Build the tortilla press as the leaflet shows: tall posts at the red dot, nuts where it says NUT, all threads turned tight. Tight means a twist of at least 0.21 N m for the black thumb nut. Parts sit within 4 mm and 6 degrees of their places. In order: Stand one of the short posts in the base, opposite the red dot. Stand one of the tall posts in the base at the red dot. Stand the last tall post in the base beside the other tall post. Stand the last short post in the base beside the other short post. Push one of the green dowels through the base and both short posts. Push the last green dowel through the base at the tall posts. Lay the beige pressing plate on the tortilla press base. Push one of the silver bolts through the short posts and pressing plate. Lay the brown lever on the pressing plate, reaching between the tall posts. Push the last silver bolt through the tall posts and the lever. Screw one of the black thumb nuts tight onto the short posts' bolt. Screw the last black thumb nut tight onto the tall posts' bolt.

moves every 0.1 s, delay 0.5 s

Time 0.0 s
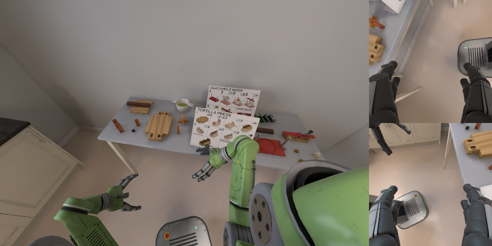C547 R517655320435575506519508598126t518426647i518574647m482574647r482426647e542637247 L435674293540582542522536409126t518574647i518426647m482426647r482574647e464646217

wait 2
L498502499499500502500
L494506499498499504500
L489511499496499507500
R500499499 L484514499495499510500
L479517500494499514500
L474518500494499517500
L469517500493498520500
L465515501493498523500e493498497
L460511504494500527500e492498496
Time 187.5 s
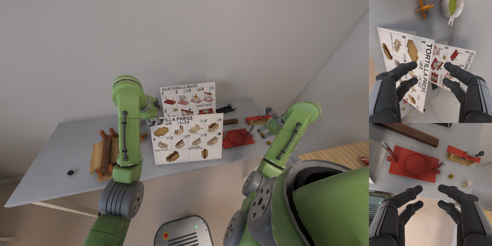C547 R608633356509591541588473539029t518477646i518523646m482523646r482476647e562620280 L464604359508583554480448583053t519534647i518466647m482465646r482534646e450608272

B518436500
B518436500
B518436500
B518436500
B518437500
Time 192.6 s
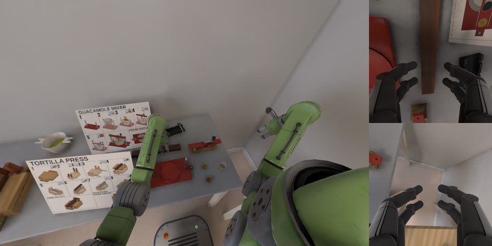C547 R608633356509591541588474539029t518477646i518523646m482523646r482476647e564620280 L466676360502599514482486597053t519534647i518466647m482465646r482534646e453627275

hold
L499501499500501499500t500497499i500502500m500502500r500497500
Lt500491499i500508500m500508500r500492500
Lt500498500i500501500m500501500r500499500
Lt500489497i500517496m500517496r500483496
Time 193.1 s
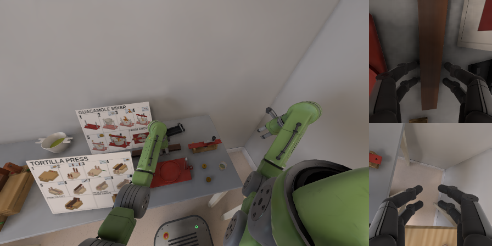C547 R608633356509591541588474539029t518477646i518523646m482523646r482476647e564620281 L465683360502599514482486597052t519534647i518467646m482465646r482534646e453629275

Lt500474491i500538485m500537485r500463485
Lt500461480i500553468m500553468r500447468
L500497499t500461479i500553465m500552466r500447465
L500489499
L499480499r500449466
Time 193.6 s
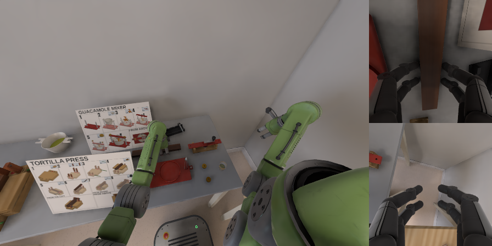C547 R608633356509591541588474539029t518477646i518523646m482523646r482476647e564620281 L465684360503599514483487598042t519528646i518470646m482470646r482530646e453629275

L499476499i500552466m500551467
L500478499r500449467
L500486499
L499494499
hold
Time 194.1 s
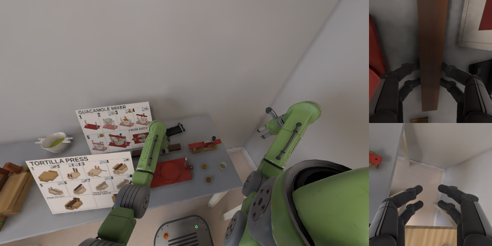C547 R608633356509591541588474539029t518477646i518523646m482523646r482476647e564620280 L465682359503599514483487598033t519524645i518475645m482475645r482524645e453628274

hold
L495490499500499501500t500463480i500551467m500550468r500450467
L490479500500497501500
L485466501500495500500
L480456502500494500500
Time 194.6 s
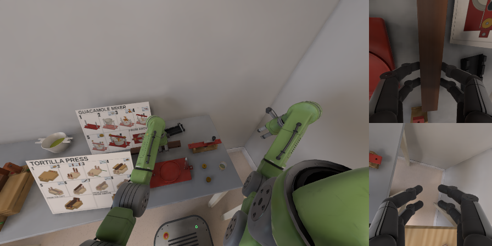C547 R608633356509591541588474539029t518477646i518523646m482523646r482476647e564620280 L465674360503599514483486598033t519524645i518475645m482475645r482524645e453626275

L475446503500493500500
L472441503500492501500
L470438503500491501500
L470438503500491500500
L467439502500491500500
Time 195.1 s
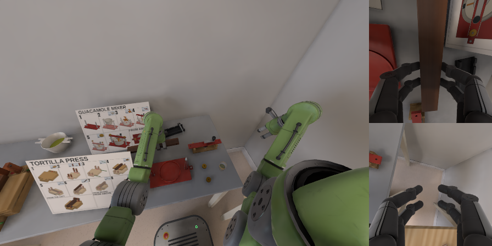C547 R608633356509591541588474539029t518477646i518523646m482523646r482476647e564620280 L461667360502599515479486597033t519524645i518475645m482475645r482524645e452623276

L465442500499490501500
L460446496499488501500
L454451492500486500500
L448459488500485500500
L444467484500483501500
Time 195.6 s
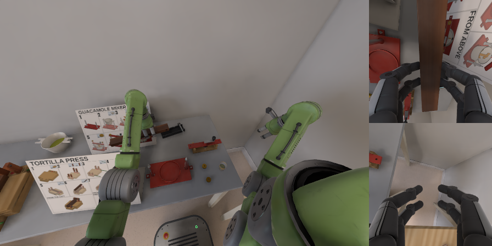C547 R608633356509591541588474539029t518477646i518523646m482523646r482476647e564620280 L447637362500599515465486592033t519524645i518475645m482475645r482524645e447606282

L440476481500482501500
L439484478500482500500
L438492476500482500500e475495493
L438497475500481501500e475500494
L438499474499481501500e474500495
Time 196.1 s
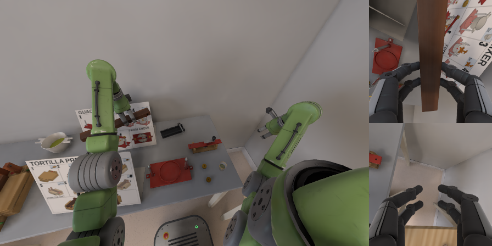C547 R608633356509591541588474539029t518477646i518523646m482523646r482476647e564620280 L425610360497599515445486582033t519524645i518475645m482475645r482524645e438584283

L438499474499481501500e473498496
L438499474500481501500e472498496
L438499474500481501500e470499498
L439499474500481501500
L439499474500481501500
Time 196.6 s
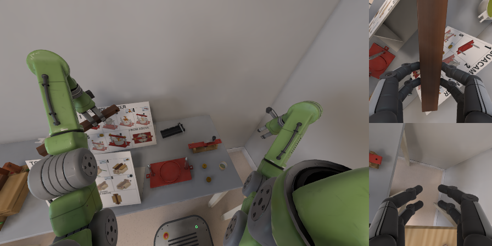C547 R608632356509591541588474539029t518477646i518523646m482523646r482476647e564620280 L393603349492599513421486559033t519524645i518475645m482475645r482524645e426578279

L440501473500481501500
L441506472500482501500
L443512469500482501500
L446519467500483502500
L452526465500484502500
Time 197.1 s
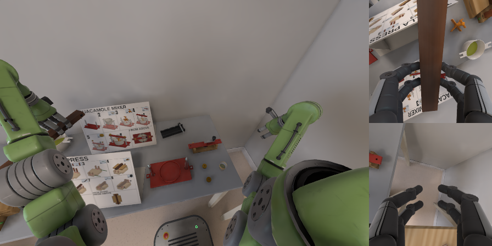C547 R608632356509591541588474539029t518477646i518523646m482523646r482476647e564620280 L360603336489599509405487528033t519524645i518475645m482475645r482524645e410577277

L457533464500485501500
L463538464500487501500
L469542464499489501500
L477542468499491501500
L483538472500493501500
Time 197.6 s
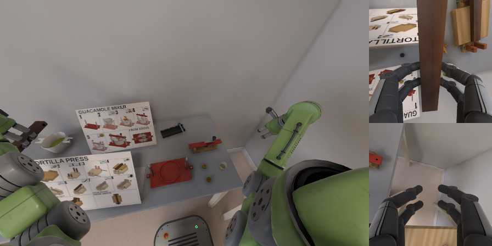C547 R608632356509591541588474539029t518477646i518523646m482523646r482476647e565620280 L329608321487599505401487496033t519524645i518475645m482475645r482524645e394577274

L489529480500495501500
L494519486500497501500
L498508493
hold
L502499500499500501500
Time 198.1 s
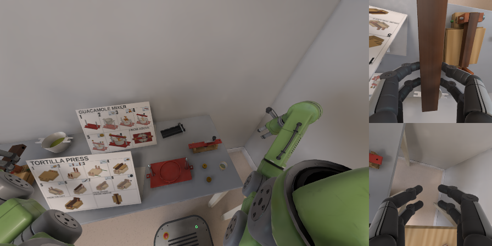C547 R608632356509591541588473539029t518477646i518523646m482523646r482476647e565620281 L310629303486599501405487473033t519524645i518475645m482475645r482524645e384588267

hold
hold
hold
hold
L502497499
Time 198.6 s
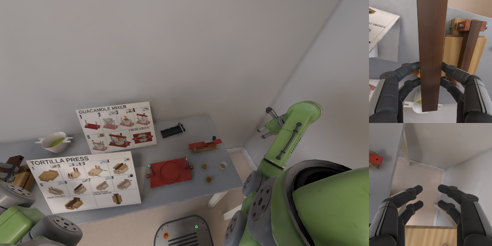C547 R608632356509591541588473539029t518477646i518523646m482523646r482476647e565620281 L306638296485599501406486468033t519524645i518475645m482475645r482524645e383594263

L503497499
hold
hold
hold
B501503500
B503512500
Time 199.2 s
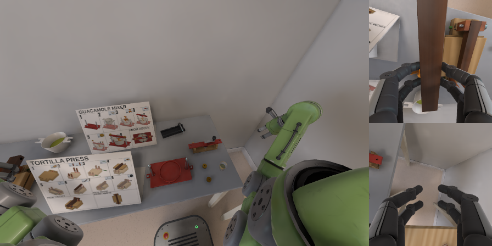C547 R608632356509591541588473539029t518477646i518523646m482523646r482476647e565620281 L306638297485599500406485468033t519524645i518475645m482475645r482524645e384594263

L500499499500500499500 B506525500
B510537500
B512547500
L494504499 B514553500
B514555500
B514553500
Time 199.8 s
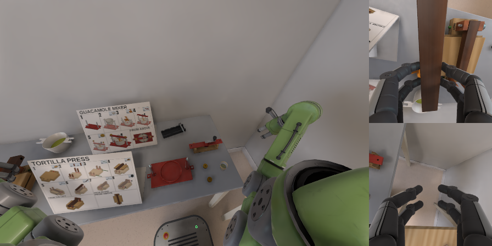C547 R607633356509591541588474539029t518477646i518523646m482523646r482476647e564620281 L306637297484599500406485468033t519524645i518475645m482475645r482524645e383594263

B512547499
B510538499
B507527500
B503514500
hold
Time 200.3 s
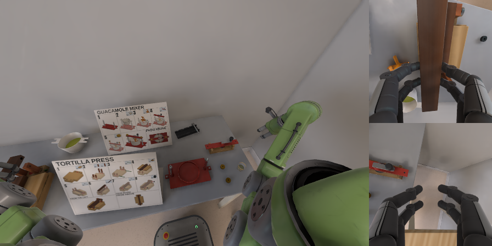C547 R609632356510591541588473539029t518477646i518523646m482523646r482476647e569620281 L307639297486599500406487468033t519524645i518475645m482475645r482524645e388594263

hold
hold
hold
hold
hold
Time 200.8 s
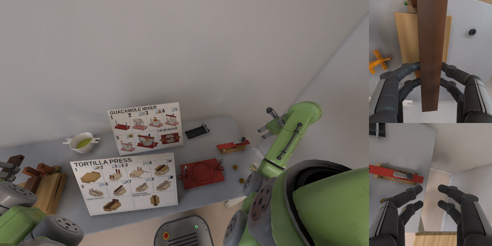C547 R610632356510591541588473539029t518477646i518523646m482523646r482476647e567620281 L308639297486599500406487469033t519524645i518475645m482475645r482524645e386594263

hold
hold
hold
hold
L502506498
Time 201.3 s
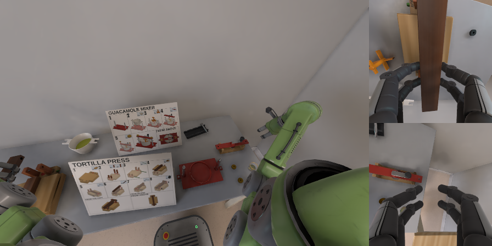C547 R608632356509591541588473539029t518477646i518523646m482523646r482476647e564620281 L307638297485599500406486468033t519524645i518475645m482475645r482524645e383594263

L502515497
L502525496
L501528497
L502524498
L502516498
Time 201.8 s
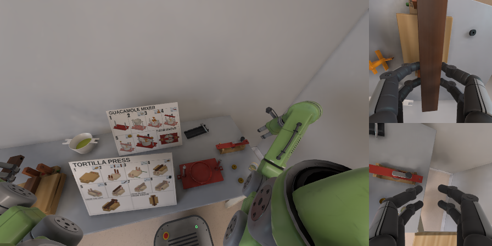C547 R608632356509591541588474539029t518477646i518523646m482523646r482476647e564620281 L307638297485599500406486468033t519524645i518475645m482475645r482524645e383594263

L502507499500499501500
hold
hold
hold
L499502499498501500500
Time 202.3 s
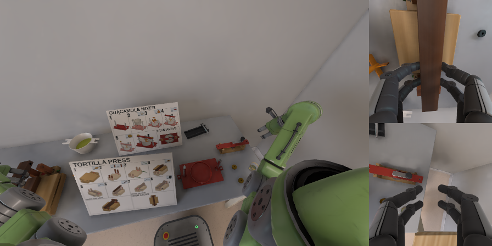C547 R608632356509591541588473539029t518477646i518523646m482523646r482476647e565620281 L307651295486599500406487468033t519524645i518475645m482475645r482524645e385601262

L498505498
L499506499498501500500
L500504499
L501503499
L502503499500500501500
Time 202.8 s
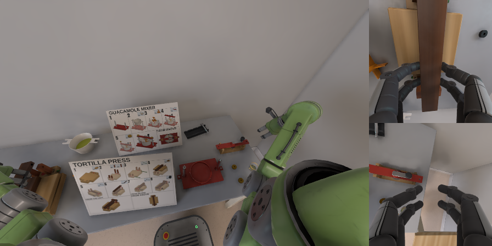C547 R608632356509591541588473539029t518477646i518523646m482523646r482476647e565620281 L307653295485599500406486468033t519524645i518475645m482475645r482524645e385602262

L503503499
hold
L502499500i501552466m501550469r501450468
L502499500500500499500
L502500499501500497500
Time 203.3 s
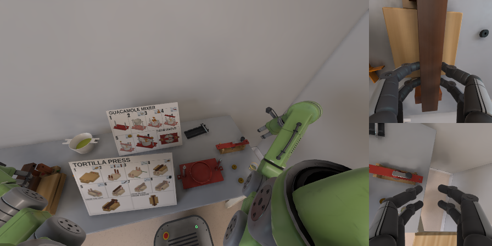C547 R608632356509591541588473539029t518477646i518523646m482523646r482476647e565620281 L306656295485599498406485469033t519524645i518475645m482475645r482524645e385603263

L500501498501500495500
L499504498501500496500
L499505499501500498500
L501506499
L502506499
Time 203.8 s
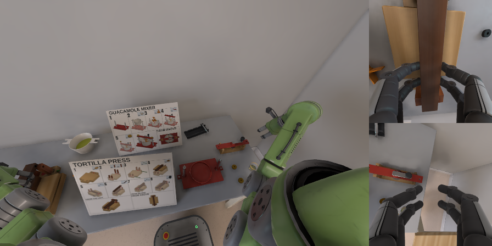C547 R608632356509591541588473539029t518477646i518523646m482523646r482476647e565620281 L307657296485599499406486469033t519524645i518475645m482475645r482524645e385604263

L502506499
L501504499
L501502499
hold
hold
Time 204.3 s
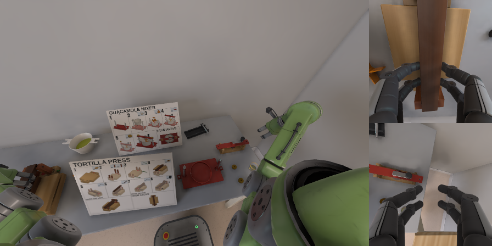C547 R608632356509591541588473539029t518477646i518523646m482523646r482476647e565620281 L306661295490600500405491469033t519524645i518475645m482475645r482524645e383602263

hold
L501498500
hold
L501498500
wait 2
Lt500480492i500530487m500529489r500471488
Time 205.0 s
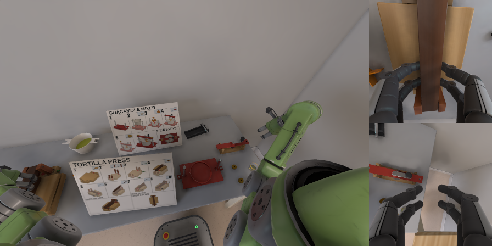C547 R608632356509591541588473539029t518477646i518523646m482523646r482476647e565620281 L306663295490599500405491469033t519524645i518475645m482475645r482524645e383603262

L501498499500499500500t500500499i500501500m500501500r500499500
Lt500501500i500499500m500499500r500501500
Lt500501500i500499500m500499500r500501500
Lt500501500i500499500m500499500r500501500
Lt500502500i500499500m500499500r500502500
Lt500506500i500495500m500495500r500506500
Lt500506501i500494501m500494501r500507501
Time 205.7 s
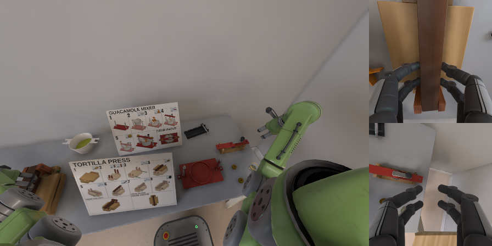C547 R608632356509591541588473539029t518477646i518523646m482523646r482476647e565620281 L306663295490599500406491468036t519525645i518473645m482474645r482526645e383603263

Li500496501m500495501r500505501
Li500498501
hold
hold
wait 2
L501494499
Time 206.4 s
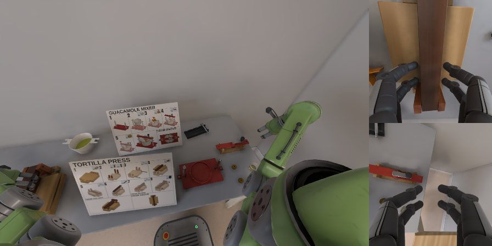C547 R608632356509591541588473539029t518477646i518523646m482523646r482476647e565620281 L306663295490600500406491468050t519533646i518467646m482467646r482533646e382602263

L501484499
L502475500
L504471502501498500500i500499500
L511474505503492499500
L519480510506483499500
L527485516508475498500
L534486521510468497500
L539484523512464496500
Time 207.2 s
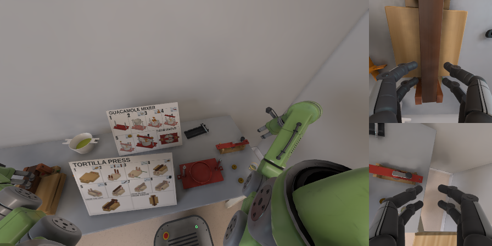C547 R608632356509591541588473539029t518477646i518523646m482523646r482476647e565620281 L306656296490599500406491468051t519533646i518467647m482467646r482534646e382600263

L541484525513463495500
L541484525513463493500
L541484525513462491500
L541484525513463490500
L540485525513463489500e525500497
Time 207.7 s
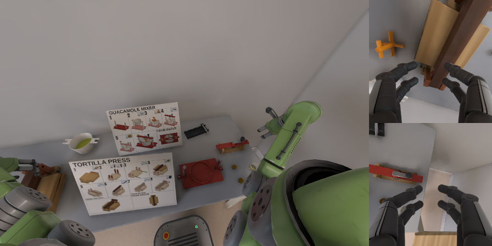C547 R608632356509591541588473539029t518477646i518523646m482523646r482476647e565620281 L319646304490599510426500432051t519533646i518466646m482466646r482534646e390600262

L540485525512463487500e523503498
Re500499501 L540485525512464486500e520511499
L540484525513465485500
L540484525513465484500
L540484525512465483500
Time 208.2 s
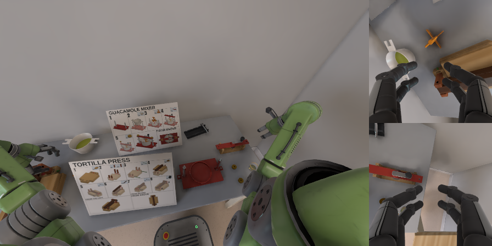C547 R608632356509591541588473539029t518477646i518523646m482523646r482476647e564620281 L340638318491596526486525404051t519533646i518466646m482466646r482534646e405600260

L540485525512466482500
L540484525512467481500
L540485525512467480500
L539485525512468479500
L539485524512469478500
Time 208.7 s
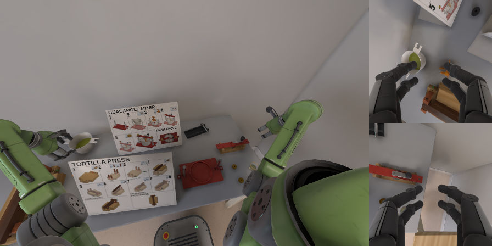C547 R608631356509591541588473539029t518477646i518523646m482523646r482476647e564619281 L361629332492591542553539425051t519533646i518466646m482466646r482534646e417602258

L539485524512469477500
L540485524512470475500
L540485524512471474500
L539485524511472474500
L537485523510474475500
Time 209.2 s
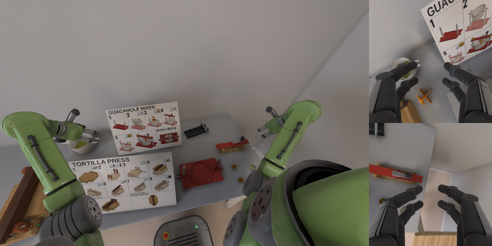C547 R608632356509591541588474539029t518477646i518523646m482523646r482476647e564619281 L382621346493583556595523478051t519533646i518466646m482466646r482534646e427605257

L533487521510477476500
L527489517508482480500
L518492511506487486500
L510495506503493492500
L504498501502497496500
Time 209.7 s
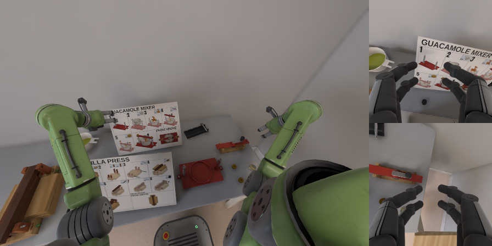C547 R608632356509591541588474539029t518477646i518523646m482523646r482476647e564619281 L403613360495573568592478531051t519533646i518466646m482466646r482534646e434608258

L500499499
hold
hold
hold
hold
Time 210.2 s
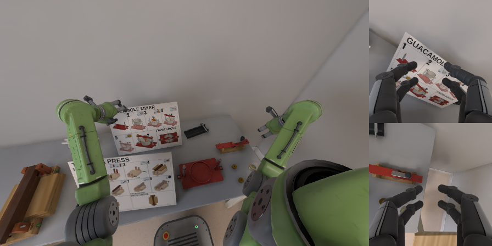C547 R608632356509591541588474539029t518477646i518523646m482523646r482476647e564619281 L413608367495567574573451549051t519533646i518466646m482466646r482534646e437608259

L498500498
hold
L498500498
hold
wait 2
B500496494
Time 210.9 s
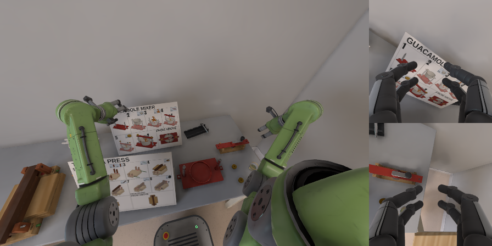C547 R608632356509591541588474539029t518477646i518523646m482523646r482476647e564619281 L413609367495566575572451548051t519533646i518466646m482466646r482534646e438609259

B501486481
B501475465
B501464450
B501456438
B501450431
B501448427
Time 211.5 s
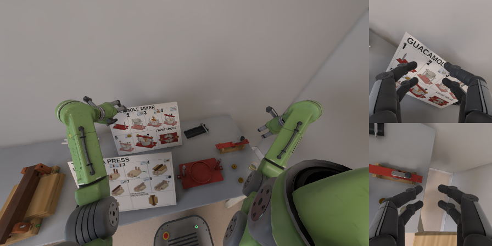C547 R608631356509591541588473539029t518477646i518523646m482523646r482476647e565619281 L413609367495566575572450548051t519533646i518466646m482466646r482534646e438609259

B501448428
B501452433
R497497497 B500459442
B500467453
B501477467
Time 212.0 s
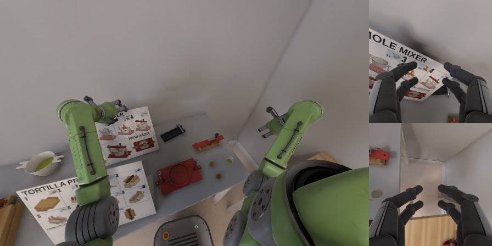C547 R609632356509591541588474539029t518477646i518523646m482523646r482476647e565619280 L414609367496567575572451548051t519533646i518466646m482466646r482534646e438609258

B501489483
hold
hold
hold
hold
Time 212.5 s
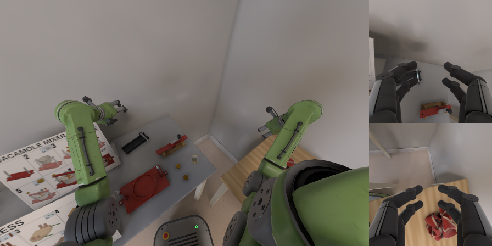C547 R607632356509591541588474539029t518477646i518523646m482523646r482476647e562619280 L412608366495567574572451549051t519533646i518466646m482466646r482534646e436609258

L505498500
hold
hold
hold
hold
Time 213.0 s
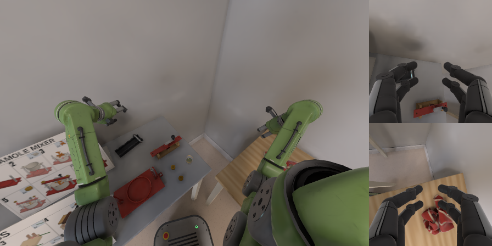C547 R608631356509591541588473539029t518477646i518523646m482523646r482476647e565619281 L413609367496566575572450548051t519533646i518466646m482466646r482534646e439609259

hold
L499509501497500499500t500497500i500504500m500504500r500496500e498502505
Re500500501 L499520503493500497500t500491500i500509500m500509500r500491500e496506512
L497535507489501495500t500496500i500507499m500507499r500494499
L495547510485501494500t500482495i500527492m500526492r500474492
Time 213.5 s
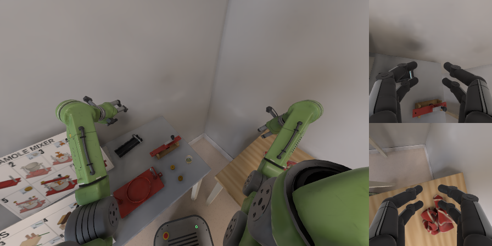C547 R608632356509591541588474539029t518477646i518523646m482523646r482476647e563619281 L413609367495566575572451548051t519533646i518466646m482466646r482534646e437609259

Re500499500 L494557511482500493500t500498500i500502500m500502500r500498500e490498526
L494562512480500492500t500494499i500509498m500509498r500491498
L494565512479500492500t500505503i500492504m500492504r500508504
L494564512479500493500m500495502
L495558511481499494500i500495502
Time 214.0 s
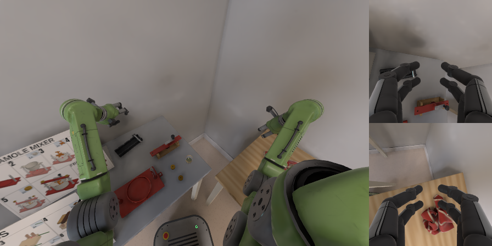C547 R608631356509591541588474539029t518477646i518523646m482523646r482476647e564618281 L412616369498573568571452553039t519527646i518472646m482473646r482528646e436609263

L496550510484499495500
L497536506489500497500
L498524504493500498500
L499511501
L500503499499500500500
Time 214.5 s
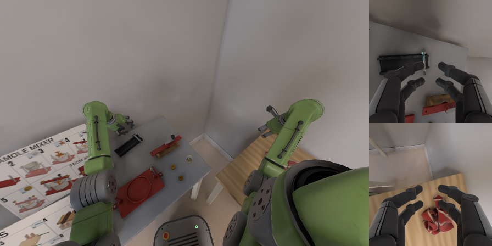C547 R608630356509591541588474539029t518477646i518523646m482523646r482476647e564618280 L410650375510592537565465568028t519523646i518479646m482479646r482521646e430606280

hold
hold
hold
hold
hold
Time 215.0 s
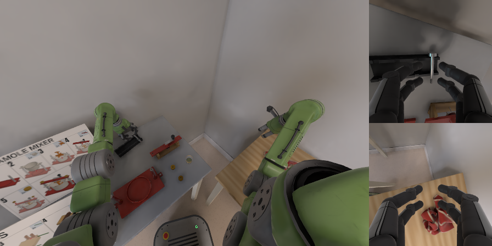C547 R608630356509591541588474539029t518477646i518523646m482523646r482476647e564618280 L409667377516597519563475574031t519524647i518477647m482477646r482523647e425601293

L500499500
hold
hold
L500499498
hold
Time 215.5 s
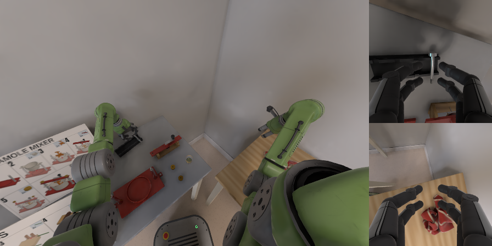C547 R608630356509591541588474539029t518477646i518523646m482523646r482476647e564618280 L409668378516597518563476574031t519524647i518477647m482477646r482523647e425601293

L500503500
L499509504
L500517507
L500523509
L501524508
L501518505
L502511502
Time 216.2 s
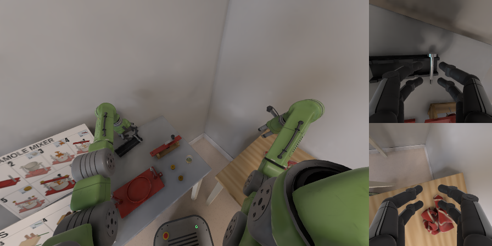C547 R608630356509591541588474539029t518477646i518523646m482523646r482476647e564618280 L409669379516597518563476574031t519524647i518477647m482477646r482523647e425601295

hold
L500500499
hold
hold
Lt500494500i500506500m500505500r500494500
